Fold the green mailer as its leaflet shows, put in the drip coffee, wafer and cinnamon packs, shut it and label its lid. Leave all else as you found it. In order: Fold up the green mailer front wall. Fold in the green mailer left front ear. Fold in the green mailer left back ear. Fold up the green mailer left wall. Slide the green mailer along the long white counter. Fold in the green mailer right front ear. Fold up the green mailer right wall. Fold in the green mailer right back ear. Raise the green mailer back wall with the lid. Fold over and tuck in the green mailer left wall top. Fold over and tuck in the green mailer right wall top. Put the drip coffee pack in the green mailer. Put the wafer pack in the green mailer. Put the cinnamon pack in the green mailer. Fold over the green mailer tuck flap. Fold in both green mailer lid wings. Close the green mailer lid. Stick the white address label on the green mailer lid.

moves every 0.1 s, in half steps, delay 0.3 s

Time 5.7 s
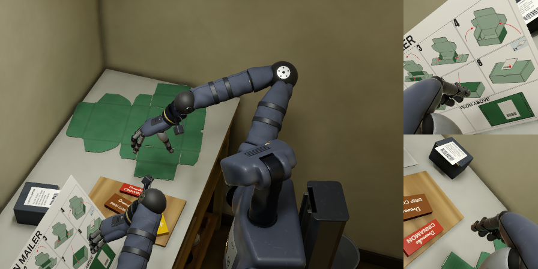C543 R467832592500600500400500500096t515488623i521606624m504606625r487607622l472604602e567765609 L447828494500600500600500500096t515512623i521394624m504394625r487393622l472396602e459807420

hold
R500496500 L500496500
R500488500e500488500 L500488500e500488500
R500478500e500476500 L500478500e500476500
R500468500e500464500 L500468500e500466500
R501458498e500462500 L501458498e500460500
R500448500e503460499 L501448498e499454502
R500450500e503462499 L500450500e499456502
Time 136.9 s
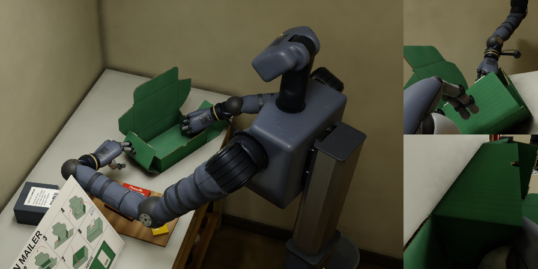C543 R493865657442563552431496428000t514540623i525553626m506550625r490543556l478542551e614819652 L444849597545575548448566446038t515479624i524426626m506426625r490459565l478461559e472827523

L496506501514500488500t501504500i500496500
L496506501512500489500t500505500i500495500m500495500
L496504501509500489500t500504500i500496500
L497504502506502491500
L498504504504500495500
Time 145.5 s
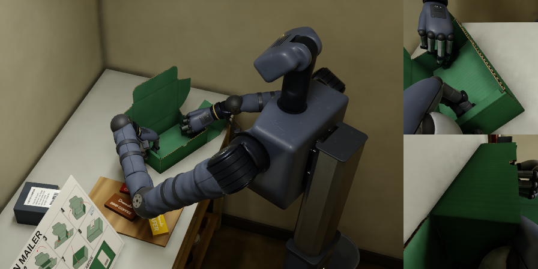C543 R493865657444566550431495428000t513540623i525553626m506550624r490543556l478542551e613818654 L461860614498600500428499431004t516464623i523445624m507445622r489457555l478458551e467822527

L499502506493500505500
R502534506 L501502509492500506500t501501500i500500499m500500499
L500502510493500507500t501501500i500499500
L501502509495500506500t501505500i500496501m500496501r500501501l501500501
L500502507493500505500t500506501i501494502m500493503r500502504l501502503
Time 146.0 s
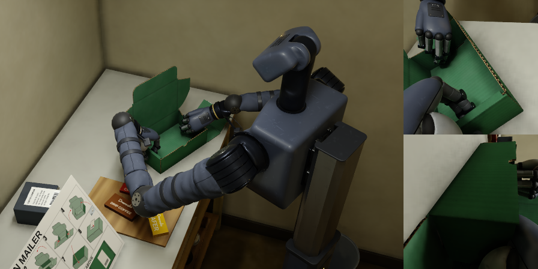C543 R493865657443566550431495428000t513540623i525553626m506550624r490543556l478542551e612817654 L461860613494600495429493430009t515467623i522443623m507443621r490457554l477458550e466821529

L500502507495500503500t499503501i501497502m500496503l502503503
L496502505500500500500t499500501i501498501m500498502r500501507l500501504
L495502503502500496500t499495501i501501501m500501502r500501508l501501507
L492502503504500495500t500494500i501504500m500503501
L492502503505500494500t500494500i500505500m500504501
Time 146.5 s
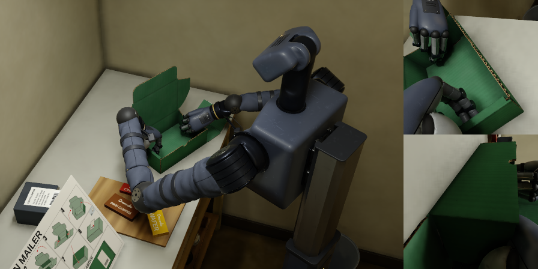C543 R493865657443566550431495428000t513540623i525553626m506550624r490543556l478542551e612817654 L462859614490599490429486431020t516473624i523438625m507438624r490459558l478460553e466820530

L493504500505500494500t500499500i500506500m500505500
L493504500506500491500i500505500m500505500
L493504500506500491500i500505500m500506500
L491504501507500493500i500501500m500506500
L493504500507500493500t500490497i499505498m499504498
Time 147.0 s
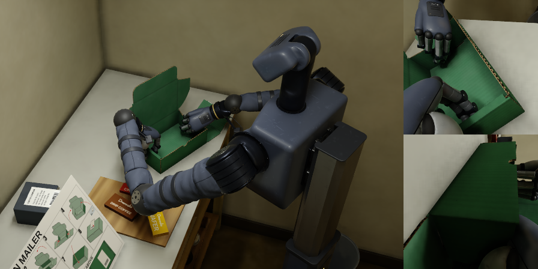C543 R493865657443566550431495428000t513540623i524553626m506550624r490543556l478542551e612817654 L461859613493600495429492430010t516467625i524442626m507442626r490460566l479461560e466821528

L490504500504500492500t502476491i497512495m498510494r500500498l500500498
R501534504498500494500 Lt504465483i496518491m498516489r500500497l501500497
Lt505465482i495520490m499518488
L494504502t505465482i494520490m499519488r500500497l501499497
Lt504465482m499518490r500500497
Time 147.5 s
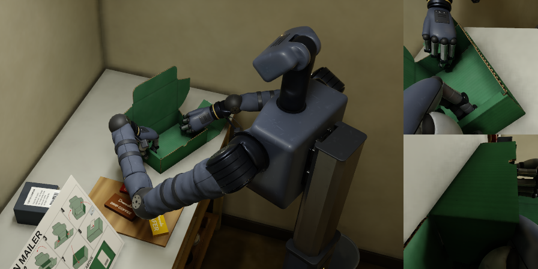C543 R493865657443566550431495428000t513540623i524553626m506550624r490543556l478542551e612817654 L461859613501600502428502430004t515464624i524445626m506445626r490460565l479461559e467822526

Lm499518489l500500498
L492504503500500500500i496521490r500499497l500500498
hold
Lr500499497l500499498
R501532504 L494504502
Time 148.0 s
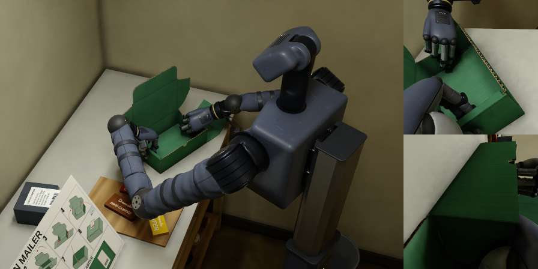C543 R493865657443566550431495428000t513540623i524553626m506550624r490543556l478542551e612817654 L461859613501600502428502430003t515463623i522445625m506445625r490460561l479460555e467822526

R500518507493498493500 L494510502497500502500
R500504507489494491500t505527487i496485493m499488493 L494516502r500499498l500499499
R498496508489494491500t501510497i498495498m500496498 L494516502497500502500
R496492505488494493500t499499500i499501500m500501500
R495492503488496493500t499498500i498502500m502502500
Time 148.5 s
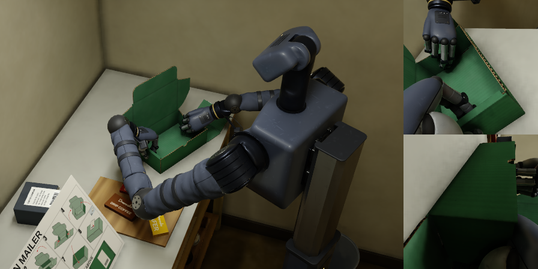C543 R493865657444567548431495428000t513540623i525553626m506551624r490543556l478542551e612816655 L461859613501600502428502430003t515463624i524445625m507445625r490459557l478460552e467822526

R497494502488496493500t500497500i500503500m500503500
R498494501489496495500t500497500i500504500m500504500
R497492502492498496500t501496500i500506500m500506500r500498502l500498502
R498492501494498495500t501492500i499509500m500510500r500499504l500499503
R498484501491498494500t501496501i499504500m500506501r500497505l500499504 Lt504465482m498517490r500499500
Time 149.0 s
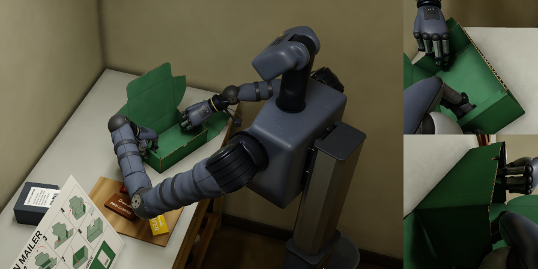C543 R493863658446576538434491425004t513536624i525556626m506554625r490543556l478542551e610808661 L461859613500600501428501431003t516463624i524445625m507446625r490458556l478459551e467822526

R498458501483500485500t501493501i499507500m500508501r500499506l501497504
R502432496471502476500t501496500m500505500l501498504
R513424477460514477500r500500504l501499504
R526432453452530482500
R537454434451546492500r500500502
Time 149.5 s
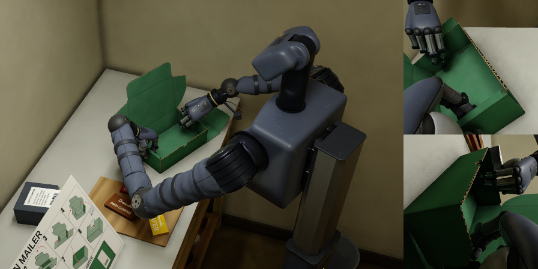C543 R494855657453584528434488426023t514528625i524565626m506565626r490540562l478539556e607804665 L461859613500600501428501431003t516463624i524445625m507446625r490457556l478459551e467822526

R538478421455552502500l500500501e561516475
R520500409462548512500e549558452
R497512403472542519500e530596424
R481518394478540525500e516630385
R476524390481540525500e511648335
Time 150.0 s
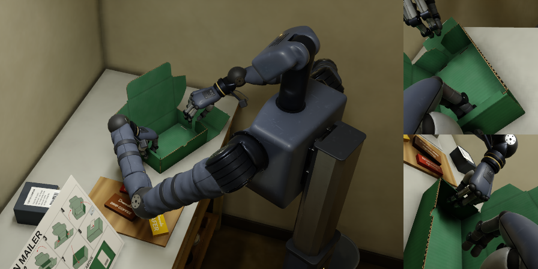C543 R503843640465594504413469462027t515526624i524568626m506567625r490540566l479539559e619805661 L461859613500600501428501431003t515463624i524445625m507446625r490457556l478459551e467822526

R468532393486542526500e501640289
R457540398491540526500e488610256
R443548410497538524500e471572253
R433554420502534521500e455532264
R439544443503524515500
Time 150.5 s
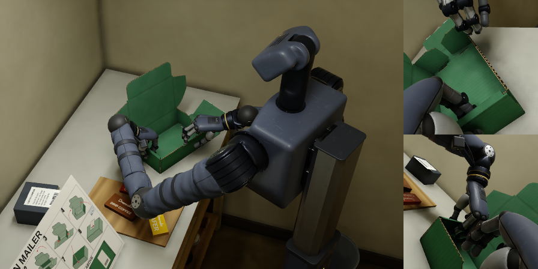C543 R497848612445583504417445502027t515526624i524568626m506568625r490540566l479539560e620839615 L461859613500600501428501431003t515463624i524445625m507446625r490457556l478459551e467822526

R452530470502514511500
R464518498
R470508516e472508509
R473504524e476510529
R474504523e478510527
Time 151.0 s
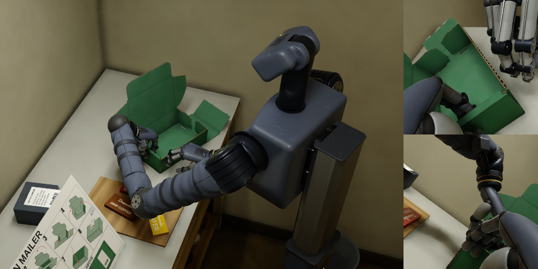C543 R482858597435574518428433520027t515526624i524568626m506568625r490540566l479539560e609843575 L461859613500600501428501431003t515463624i524445625m507446625r490457556l478459551e467822526

R480506521e482506520
R487510516m500507503e489504512
Rm500510504e491502508 L504516495
Rm499512505
Rm499513505 Lt505465482m498516491
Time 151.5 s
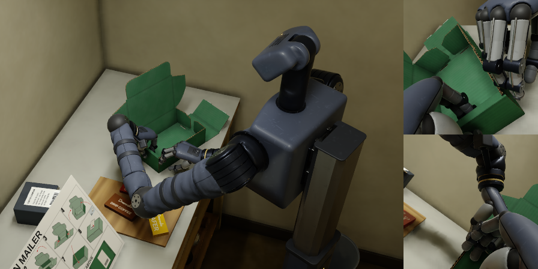C543 R478857601434573518429432519023t515526624i524568626m507560622r490540566l479539560e605844579 L460859614500600502428501430003t514463624i523446625m507446625r490457556l478459551e467822527

Rm499515505
Rt500499501i500501500m499517505
R503506508497504495500t500497501i500503500m498520505
R522498500497508495500t500499500i500501500
R528490502497510495500t500496500i500504500m497520502e522494480
R525484512498510494500t500500499i500500499m498512501e518498498
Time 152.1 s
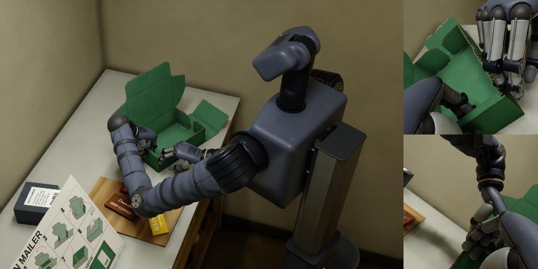C543 R479858601435573518429432520029t515524625i524569626m507567626r490540566l479539560e606844578 L460859614500600502429501430003t513463623i523446625m507446625r490457556l478459551e466822527

R521486520498512494500t500494500i500506500m499513499e508498502
R515488526497512495500t500498500i500502500m499507499e502498496
R511490526495512493500t500493500i500507500m499510498e498500501
R510490525497512492500t500496500i500504500m501499499e499502513
R511490524498512494500t500493500i500507500m502495499e502504521
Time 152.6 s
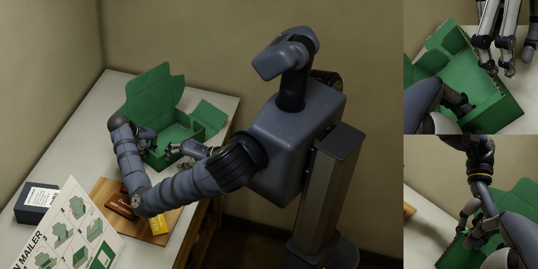C543 R485855604440576523429436528045t515520624i524574625m505586627r490540566l479539560e610843575 L460859614500600501428501430003t514463624i523446625m507446625r490457556l478459551e466822527

R513490525497512495500i500504500m502493500e501506526
R511490524497510495500t500494500i500505500m501499500e500506529
R510490525498510494500t501498500i500502500m500499500e500506532
R510490525498510494500t501494500i500506500m500505500e498506536
R511490526498510494500t500498500i500501500m500501500e498504540 L503516493497500499500t506465482i495521489
